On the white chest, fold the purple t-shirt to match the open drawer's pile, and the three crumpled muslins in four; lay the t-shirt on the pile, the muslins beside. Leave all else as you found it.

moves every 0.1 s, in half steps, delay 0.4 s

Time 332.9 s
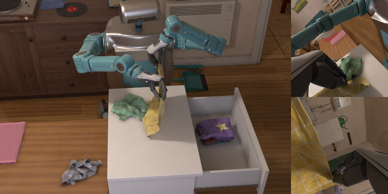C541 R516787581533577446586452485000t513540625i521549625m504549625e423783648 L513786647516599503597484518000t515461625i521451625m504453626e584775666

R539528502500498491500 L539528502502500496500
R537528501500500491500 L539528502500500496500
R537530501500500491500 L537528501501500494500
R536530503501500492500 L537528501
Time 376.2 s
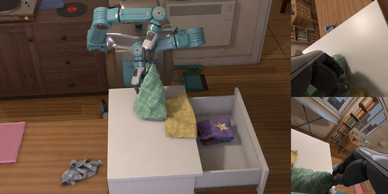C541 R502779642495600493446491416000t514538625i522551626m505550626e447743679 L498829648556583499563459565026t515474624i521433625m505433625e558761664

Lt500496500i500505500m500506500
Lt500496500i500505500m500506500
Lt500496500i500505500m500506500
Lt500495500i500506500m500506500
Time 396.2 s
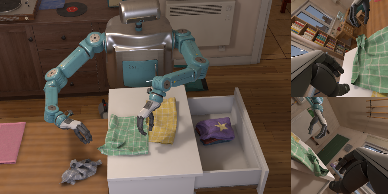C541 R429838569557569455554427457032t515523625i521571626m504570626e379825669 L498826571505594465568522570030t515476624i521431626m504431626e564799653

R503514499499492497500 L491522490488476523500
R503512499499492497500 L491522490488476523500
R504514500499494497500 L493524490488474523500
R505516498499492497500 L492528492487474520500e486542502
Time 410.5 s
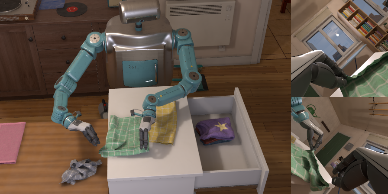C541 R440835562555571455555429455007t514534624i523556627m504558626e392831662 L494837557494576436507565576000t514462626i522450625m504451625e556820653

R524502504504530502500i499500500
R528506501504530502500
R530512496502530501500t500501500
R530518491502532501500t500501500
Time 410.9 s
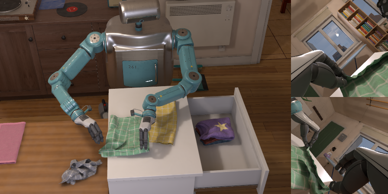C541 R444833564540574446545433441031t514523624i522570626m504569625e383829667 L494837557494576436507564576000t514462626i522450625m504451625e556821653

R526522490502532501500
R523524488502530501500
R517524486502526501500
R513526482501522503500
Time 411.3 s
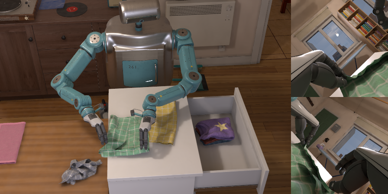C541 R449835564527576441532435431031t515524624i521570626m504569625e386832666 L494837557494576436507564576000t514462626i522450625m504451625e556821653

R511520476499514502500
R510512472
R508502473500502500500
R506500476
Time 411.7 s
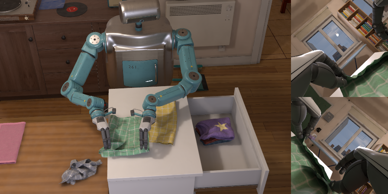C541 R453840561515577438517436425030t515524624i521570626m504569625e398842664 L494837557494576436507564576000t514462626i522450625m504451625e556821653

R505500485
R503500493
hold
hold
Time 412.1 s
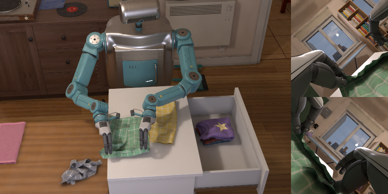C541 R455842556512577437514436424030t515524624i521570626m504569625e405843661 L494837557494576436507564576000t514462626i522450625m504451625e556821653

R499500502t500503500i500497500m500497500
Rt500505500i500494500m500495500
R498500504t500505500m500495500
Rt500505500i500494500m500495500
R498500504t500504500i500494500m500495500
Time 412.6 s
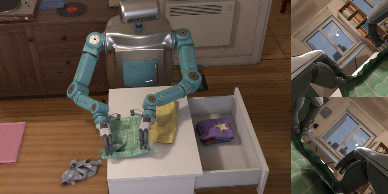C541 R456842554512577437514436424030t515524624i521570626m504569625e407842660 L494837557494576436507564576000t514462626i522450625m504451625e556821653

Rt500504500i500494500m500495500
R499500502t500505500i500494500m500494500
R501500503t500505500i500494500m500494500
Rt500505500i500494500m500494500
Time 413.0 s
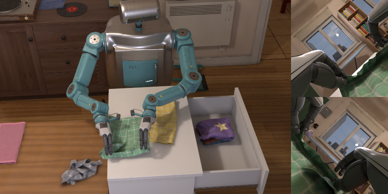C541 R455842555512577437514436424019t515530624i521564626m504563626e406842661 L494837557494576436507564576000t514462626i522450625m504451625e556821653

Rt500505500i500493500m500494500
Rt500505500i500493499m500494500
Rt500505500i500494498m500494499
Rt500507499m500495499
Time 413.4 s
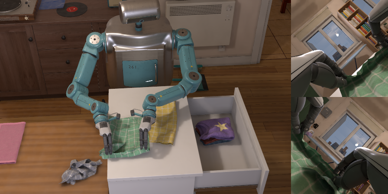C541 R455842555512577437514436424006t515535625i521556626m504557626e406842661 L494837557494576436507564576000t514462626i522450625m504451625e556821653

Rt500508499
Rt500507498m500499499
Rt500508497i499494498m500498499
Rt500508497
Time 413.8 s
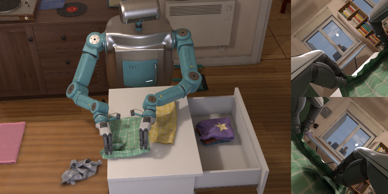C541 R455842555512577437514436424000t515538625i522551626m504549626e406842661 L494837557494576436507564576000t514462626i522450625m504451625e556821653

R500496500 L500498500
R501492498i499494498 L501494498
R503484497 L500490496
R505476498 L500488496
R505472498 L500486496
R506470496 L500486496e498482495
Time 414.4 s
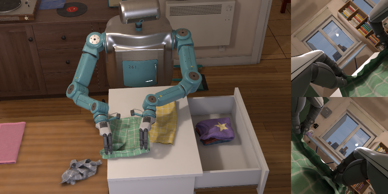C541 R455842555512577437514436424000t515540625i522551626m504548626e406842661 L494837557494576436507564576000t514462626i522450625m504451625e556821653

R506470496 L499486493e498482495
R506472496e501480487 L501484494e497488497
R506474496 L500488496
R502478496 L500488496
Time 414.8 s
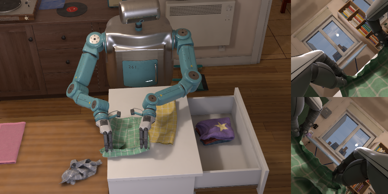C541 R456838555511577437514436424000t515539625i522550626m504548626e407840659 L494835556494576436507564576000t514462626i522450625m504451625e555819653

R503488499
hold
R500498500 L500498500
R500498500
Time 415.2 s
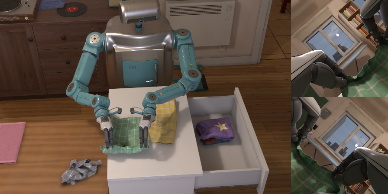C541 R458832554512577437514436424000t515539625i522550626m504548626e407836657 L494832555494576436508564576000t514462626i522450625m504451625e555816652

hold
hold
R499504493504500502500 L501504494503502499500
R495508487508502501500 L501508487504504500500
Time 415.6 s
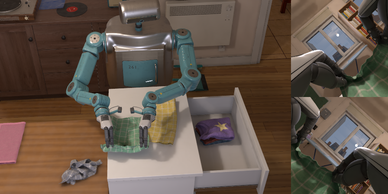C541 R458830554512577437514436424000t515539625i522550626m504548626e407836656 L494831554494576436507564576000t514462626i522450625m504451625e555816652

R494512480514504502500 L502512481506506501500
R493518477518504504500 L503516477507508499500
R493520477520504504500 L503520477507508499500
R491524481521504503500 L500524480507506499500
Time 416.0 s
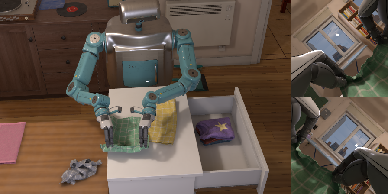C541 R458830554511577437514436424000t515539625i522550626m504548626e408835656 L494831554494577436508564576000t514462626i522450625m504451625e554816652

R494526484519504502500 L499524482507506499500
R494526484517504501500 L500524485505504498500
R497528488516504503500 L501526487504504500500
R496530489516504503500 L500528489504504500500
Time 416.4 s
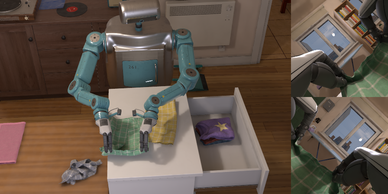C541 R456834549508585447513447417000t515539625i522550626m504548626e411830653 L495834550491580441512560579000t514462626i522450625m504450625e552814652

R499526493514502502500 L500526491504502500500
R498520495510502502500 L500520496503502499500
hold
R500502500502500501500
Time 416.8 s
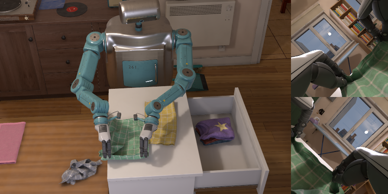C541 R455840546505591459511458410000t515539625i522550626m504548626e416826650 L495839547490583444515556581000t514462626i522450625m504450625e547814652

hold
hold
R500498500 L501498498t502490497i498506498
R500496500t501504498i499499499m500502499 L501496498t502494498i499501499m500497500
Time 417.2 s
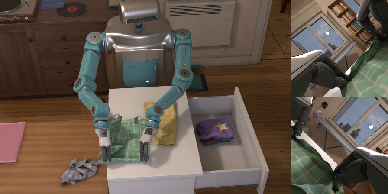C541 R454844546503594466511465407000t515539625i522550626m504548626e420823649 L495844546489584446517555582000t514462626i522450625m504450625e545815652

Rt500495499i500508500m500511500 Lt502503499i499489502m500490501
Rt500490500i500513501m500516501 Lt502509499i499486500m500487500
Rt501489499i500516499m500514500 Lt502510499i499486499m500487500
Rt500492500i500511500 Li500490499
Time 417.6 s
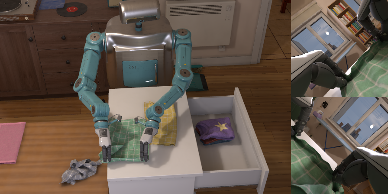C541 R454844546504594466511466407000t515539625i522550626m504548626e420823649 L495843545489584446517555582000t514462626i522450626m504450625e545815652

Ri500505500 Li500494499
Rt500499500i500501500 Lt500501500m500499500
hold
hold
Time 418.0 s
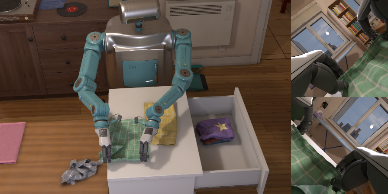C541 R454843546504594466511466407018t515530624i521563625m504563625e420823649 L495843545489584446517555582017t515470625i521439625m504437625e545815652

hold
hold
hold
R502500495496500498500 L500500496497502501500
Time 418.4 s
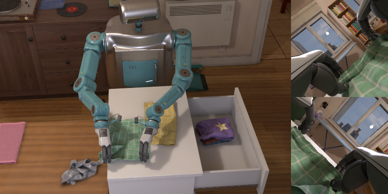C541 R454843546504594466511466407022t515528624i521565625m504565625e420823649 L495843545489584446517555582023t515472624i521434625m504434625e545815652

R504500491494500499500 L501500492495504502500
R505502485489500500500 L502500486492506503500
R507500479486500498500 L502500481488508503500
R506500476484500497500 L501500478486508502500
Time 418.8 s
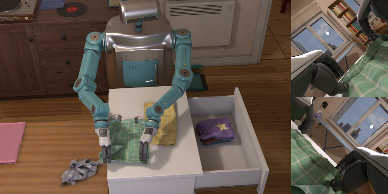C541 R454843546504594466511466407022t515528624i521565625m504565625e420823649 L495843545489584446517555582023t515472624i521434625m504434625e545815652

R505498474484500497500 L500504480488510503500
R502500475483502499500 L499510482489510504500
R504498476483500499500 L503500484488508503500e439490508
R502498486487498499500 L505488489488504501500e457490507
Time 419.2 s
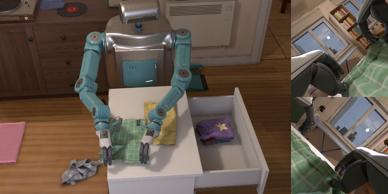C541 R456843542505591458511458410022t515528624i521565625m504565625e421824649 L495843542485579441520561577023t515472624i521434625m504434625e543816652

R501494494492496499500 L505484494493502501500e483494503
R498488499496496498500 L501488498e496494500
R497486503500496500500 L500490500e501494498
R494482504500494500500 L500492500503500499500e515492496
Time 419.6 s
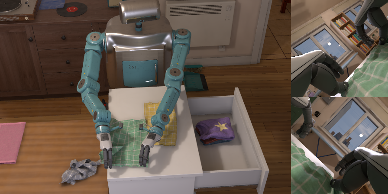C541 R456843537505586449510448415022t515528624i521565625m504565625e424824649 L494844539479575437523567571021t516471624i521434625m504434625e534815653

R496480505500494500500 L500488500e527488493
R492476508500494500500 L501482503503500499500e539490491
R491472509500494500500 L500478504e543492491
R489468515500494500500 L501474507502500501500e543492493
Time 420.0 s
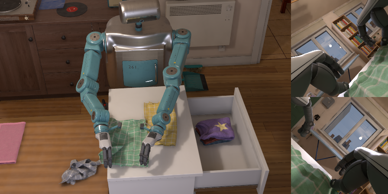C541 R456841536507584446512446417022t515528624i521565625m504565625e423824649 L495841538478572435523569569022t515471624i521434625m504434625e532814654

R488470517 L502474510e542492495
R489474515500496500500 L502478510e535492496
R492480512 L501484507e521494498
R497490507 L500492504e512496499
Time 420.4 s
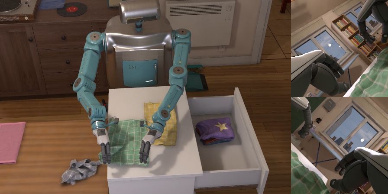C541 R455835538510584446516445418022t515528624i521565625m504565625e419823649 L495837538479574436524567570022t515472624i521434625m504434625e539812652

Le505498498
L500500500
R500500500
hold
